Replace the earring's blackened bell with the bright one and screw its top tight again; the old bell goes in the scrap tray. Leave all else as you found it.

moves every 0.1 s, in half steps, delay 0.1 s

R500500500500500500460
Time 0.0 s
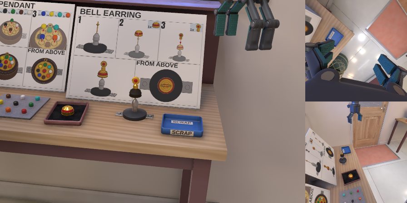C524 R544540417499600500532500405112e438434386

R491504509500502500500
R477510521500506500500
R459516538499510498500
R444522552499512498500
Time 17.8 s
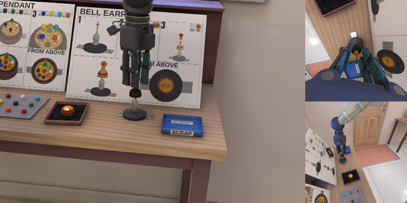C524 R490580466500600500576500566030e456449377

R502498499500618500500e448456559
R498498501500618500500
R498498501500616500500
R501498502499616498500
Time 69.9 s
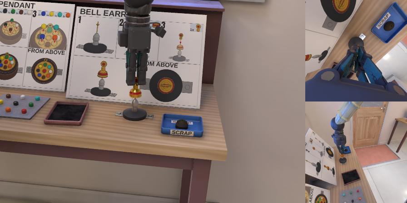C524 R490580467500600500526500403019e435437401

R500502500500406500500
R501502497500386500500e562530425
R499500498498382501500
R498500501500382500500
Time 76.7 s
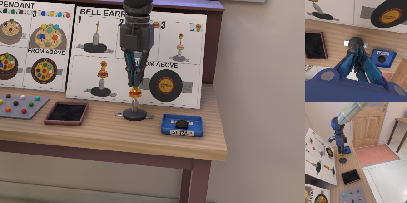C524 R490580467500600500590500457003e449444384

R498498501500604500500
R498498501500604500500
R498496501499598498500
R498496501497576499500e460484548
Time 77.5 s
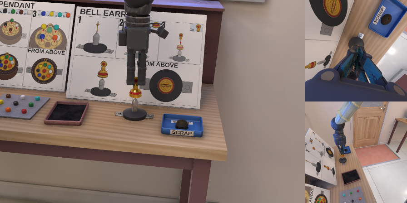C524 R490580467500600500501500400003e433436403

R498496501500534500500
R498496501500526500500
R498496501500516500500
R498496501500512500500
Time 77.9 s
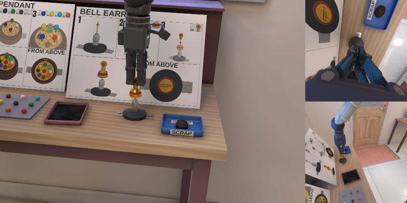C524 R490580466500600500481500402003e430436407

R498496501500512500500
R498498501500498500500
hold
hold
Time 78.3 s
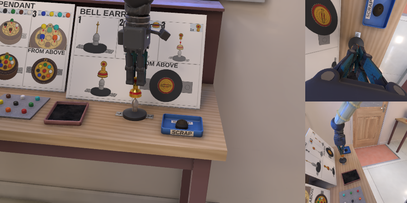C524 R490580466500600500479500402003e430435408

hold
hold
R498498501500498500524
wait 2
R500500500500500500500
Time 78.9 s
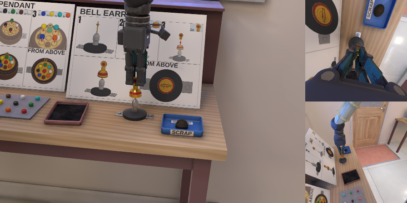C524 R490580467500600500480500402027e430435408

R502498499
R500482500
R499462498500500500540
R498440496
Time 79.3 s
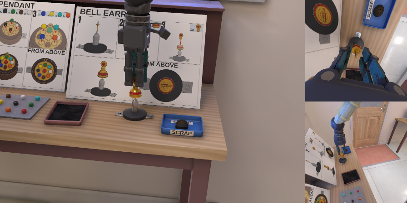C524 R490577467500600500480500402033e428434406

R499428494
R498428483
R496438471
R496452466
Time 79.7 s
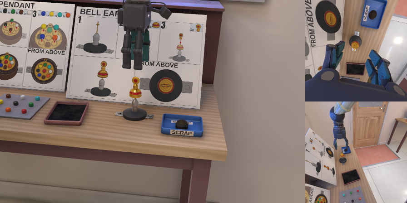C524 R490563464500600500480500402070e421427399

R496464466
R498474474e490486469
R498480483
R497490490
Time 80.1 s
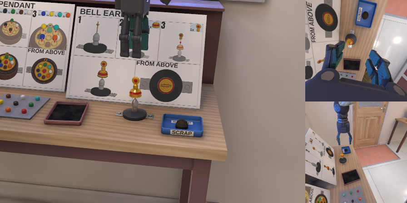C524 R489555457500600500480500402070e418423392

hold
hold
hold
R500500500
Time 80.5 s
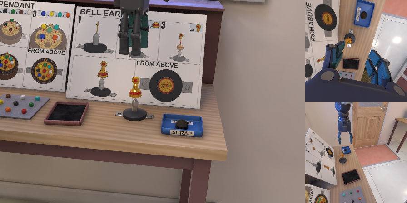C524 R489554457500600500480500402070e418423392

hold
hold
hold
R500500500
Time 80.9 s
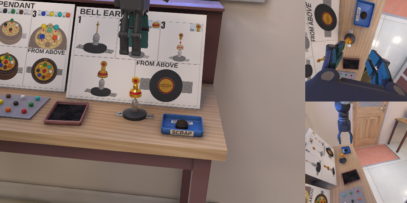C524 R489554456500600500480500402070e418423392

hold
hold
hold
hold
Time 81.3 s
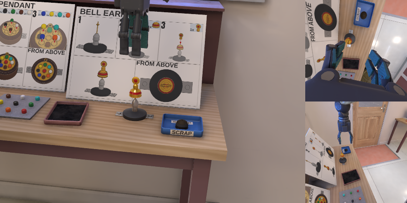C524 R489554456500600500480500402070e418423392

done
